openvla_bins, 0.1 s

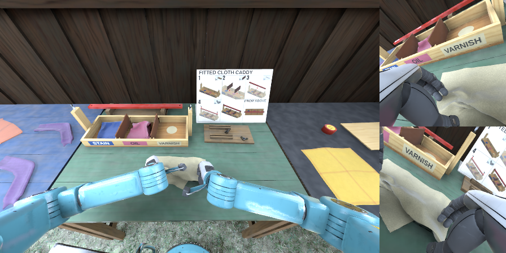R 42 217 556, -17 68 71, 8 -71 70, 41, tips 14 19 124, 21 74 125, 4 75 126. L -124 195 579, 11 64 76, 58 58 -58, 40, tips 15 -19 124, 21 -74 125, 4 -75 125. Base. Head 8 45. Camera 1374, 0 -70 -71

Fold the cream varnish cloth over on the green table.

128 130 130 128 128 128 107 128 128 128 128 128 128 128 128 128 128 130 130 128 128 128 106 128 128 128 128 128 128 128 128 128 128 128 128 128 128
